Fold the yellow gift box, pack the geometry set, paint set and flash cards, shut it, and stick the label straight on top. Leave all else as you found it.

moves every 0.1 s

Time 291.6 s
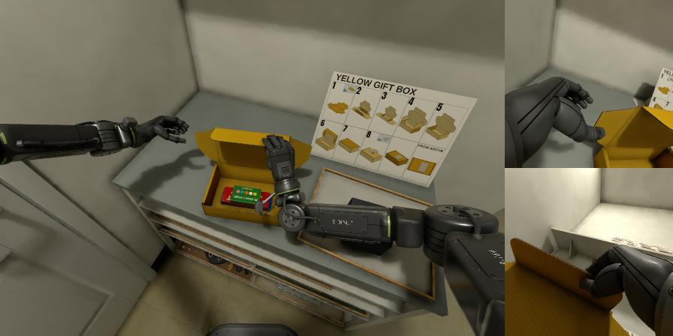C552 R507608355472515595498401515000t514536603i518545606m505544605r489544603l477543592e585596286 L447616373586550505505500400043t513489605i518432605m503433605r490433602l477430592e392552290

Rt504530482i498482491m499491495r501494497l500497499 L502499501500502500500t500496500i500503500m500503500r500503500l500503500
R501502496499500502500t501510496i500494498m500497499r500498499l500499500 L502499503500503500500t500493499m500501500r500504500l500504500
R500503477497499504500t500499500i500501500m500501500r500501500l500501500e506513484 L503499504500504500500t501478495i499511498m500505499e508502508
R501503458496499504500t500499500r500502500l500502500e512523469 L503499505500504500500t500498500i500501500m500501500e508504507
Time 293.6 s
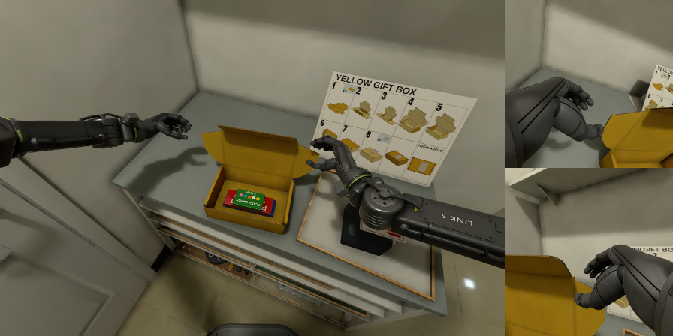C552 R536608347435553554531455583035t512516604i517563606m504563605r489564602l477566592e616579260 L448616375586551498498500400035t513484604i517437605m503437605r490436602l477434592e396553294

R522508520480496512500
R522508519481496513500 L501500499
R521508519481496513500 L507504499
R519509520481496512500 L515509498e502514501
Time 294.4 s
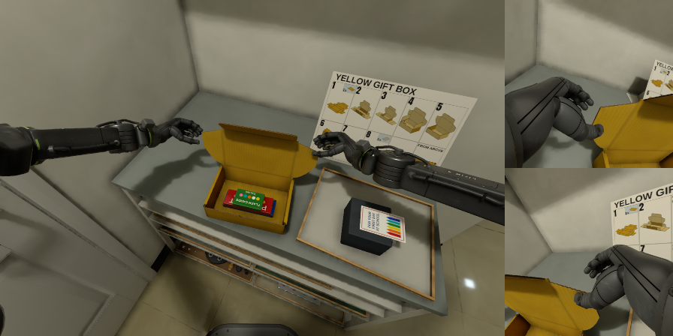C552 R541618361417550526529499596035t512515604i517563606m504563605r489564602l477566592e614572269 L457621375586551498498500400035t513484604i517437605m503437605r490436602l477434592e397558295

R466522512 L515509498
R480512505
R493503500
hold
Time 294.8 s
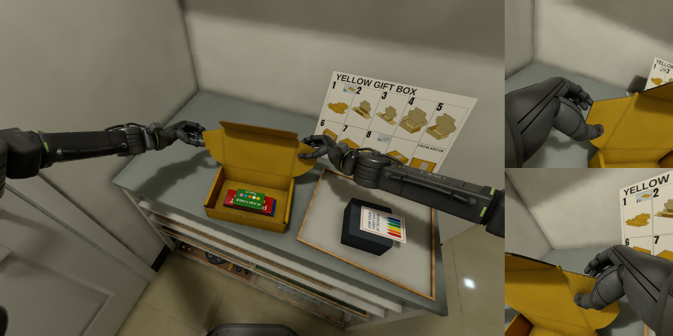C552 R534622363417550526530500596036t512515604i517563606m504563605r489564602l477566592e609578274 L460623375586551498498500400035t513484604i517437605m503437605r490436602l477434592e398560295

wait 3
L500499499
R499499499
hold
Rt501501501
hold
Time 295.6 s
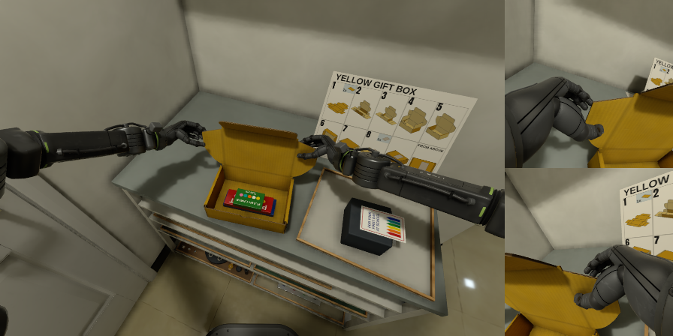C552 R534622363417550526530500595036t512515605i517563606m504563605r489564602l477566592e609578275 L460623375586551498498500400035t513484604i517437605m503437605r490436602l477434592e398560295

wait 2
Rt500502500
R502500496500501500500t500502499i500494500m500495500r500495500l500496500 L503499499500501500500t500495500i500505500m500505500r500504500l500505500
R506500491500503500500 L508499499500503500500
R510500487500504500500i500494500m500495500r500495500l500496500 L513500499500505500500t500495500i500505500m500506500r500504500l500505500
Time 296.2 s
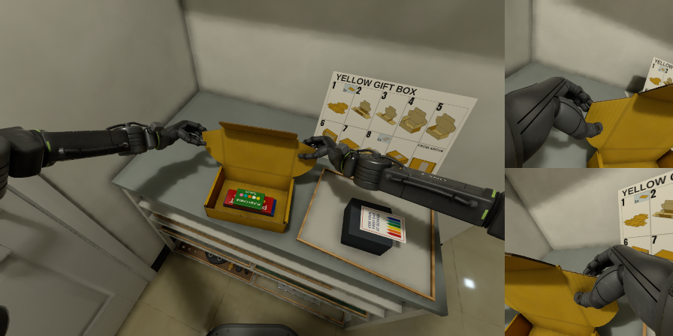C552 R535622361418550527531500595029t513517604i517558606m504559605r489560602l477562592e609578274 L461623375586551496496500400027t513480604i517441605m503441606r490440602l477439592e399560296

R513500484500505500500i500493500m500495500r500495500l500495500 L516500499500506500500t500496500i500505500m500506500r500504500l500505500
R511499486500505500500i500494500m500495500r500495500 L514500499500505500500t500497500i500505500m500506500r500504500l500505500
Rt500499500i500493499m500495500r500495500l500495500 Lt500496500i500505500m500506500r500504500l500505500
R502500495i500493499m500495500r500495500l500495500 Lt500496500i500506500m500506500r500504500l500505500
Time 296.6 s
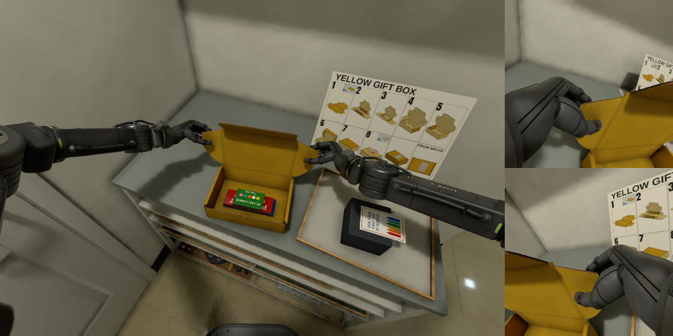C552 R538622358419550531536500593023t513516604i517550605m504553605r489554602l477557592e612579269 L465623375586550492491499400016t513476604i517447605m503448606r490444602l477444592e402560298

Ri500494500m500495500r500495500l500494500 Lt500496500i500506500m500506500r500504500l500505500
R498500503501498500500m500495500r500495500l500494500 L497499499500499500500t500496500i500506500m500506500r500504500l500505500
R494499510501496500500i500495500m500495500r500495500l500494500 L492499499500497500500t500496500i500506500m500506500r500504500l500505500
R490499516500494500500i500495500m500495500r500495500l500494500 L487499499500494500500t500496500i500506500m500506500r500504500l500505500
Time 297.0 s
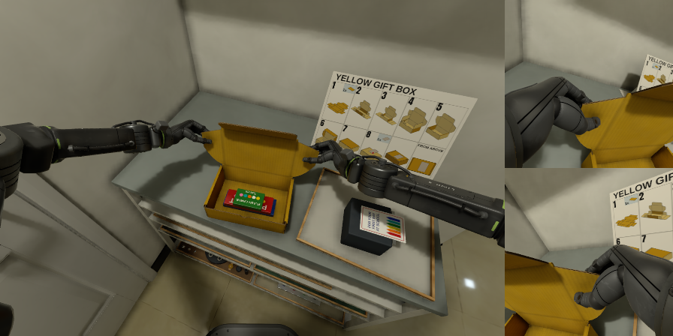C552 R537622360418550530534500594017t513516604i517544606m504547605r489548602l477550592e611579269 L464623375586551493493499400004t513471604i517454606m503455606r490449602l477451592e402560298

R488499519500493500500m500495500r500495500l500494500 L485499499500493500500t499496500i500505499r500504500l500505500
R487499520500492500500t500504500i500498499m500499499r500495500l500495500 L483500499501492500500t499496500i500504499r500504500l500505500
R488499521500492500500t500510499i500496499m500498499l500495500 L484500499501493500500t500497499i500503499m500503499r500506500l500506500
R490498517500494500500t501517497i500495498m500497498r500494500l500494500 L486499500500494500500t501490496i500506498m500504497r500510500l501506500
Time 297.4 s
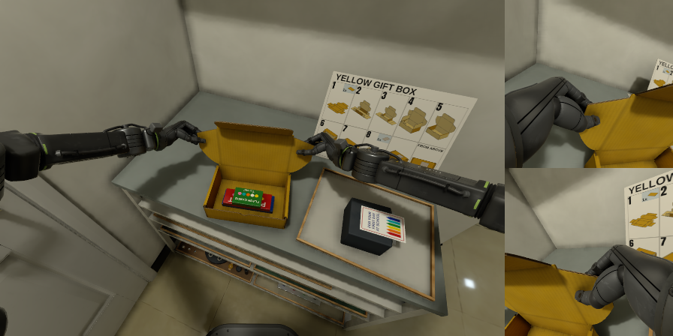C552 R533622367416549522525500597008t513521604i517538604m504544605r489542602l477543592e607577277 L459623375586551501501500400000t513470605i518457606m503457606r490455602l476457592e397561295

R494499511t501520495i499493497m500495498 L491499500500496500500t501484493i499509496m501506496
R498499504t501517495i499492496m500495498 L496499499t502482493i499510496
Rt501512496i499490495m500496499 Lm501505498
Rt501512496i500488494m500497500r501496498 Lr501504498
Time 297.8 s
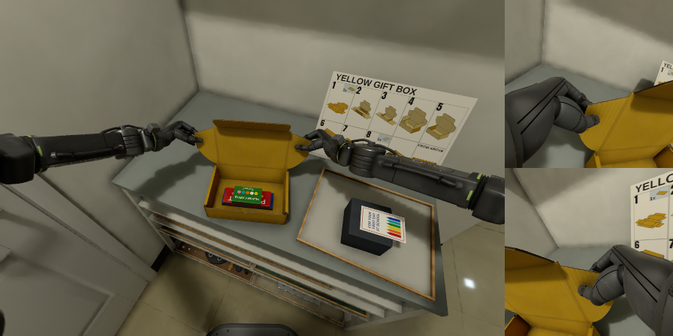C552 R532622368416550520523500597000t513528603i517538604m504539603r489539603l476540592e605576280 L457623376586551503504500400000t513469604i518458605m504459605r489459603l477460592e396562293

Rt501513496 Lt501482493
Rr501497498
Rm500498499r501498499
hold
R501500498
hold
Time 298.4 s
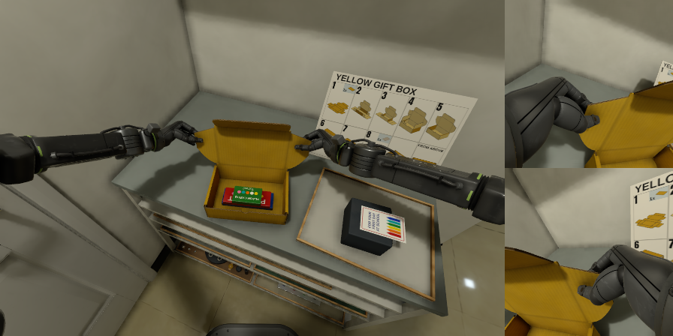C552 R532622368416550520524500597000t513527603i517538604m503539604r490538602l477539592e605576280 L457623376586551503504500400000t513469604i518458605m504459606r489459603l477460592e396562293

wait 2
Rt500507498i500494497r500499500 Lt501491497i500505498m500502499r501502499
Rt499500500i500499500m500499500r500501500 Lt499500500i500501500m500501500r500501500
Rt500499500i500501500m500501500l500501500 Lt500501500i500499500m500499500r500499500l500499500
Rt500499500i499502500m500502500r500502500l500502500 Lt500501500i500498500m500498500r500498500l500498500
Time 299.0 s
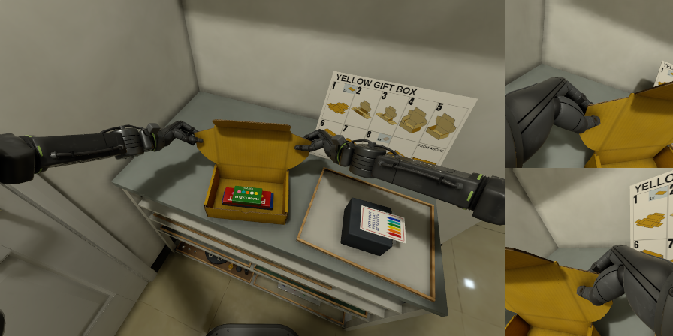C552 R532622368416550521524500597001t514526604i517539604m503539604r490539602l477540592e605576280 L457623376586551503504500400001t513471605i518458606m504458606r489459603l477460592e396562293

Rt500498500i500504501m500503500r500503500l500503500 Lt500501500i500497500m500497500r500497500l500497500
Ri500504500m500504500r500503500l500503500 Lt500502500i500497500m500497500r500497500l500496500
Rt499498499i500506500l500503500 Lt500504500i500493500m500492500r500492500l499492500
Ri500505500 Lt500503500l500490500
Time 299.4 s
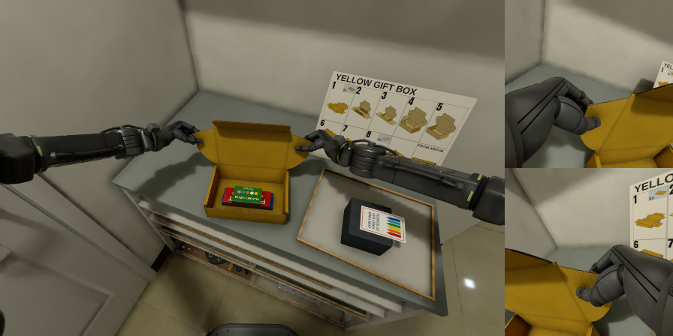C552 R532623368416550520524500597005t514523604i517540605m503543604r490542602l477543592e605576280 L457623376586551503504500400007t513474605i518454605m504454606r489455603l477455592e396562293

Ri500503499 Lt499500500r500494499l500492500
Ri500501500 Lt499497500l500495500
R501499498t500501501i500505501m500505501r500505500l500504500 L502499499
R503499497t500503501i500507501m500507501r500508500l500506500 L504499498
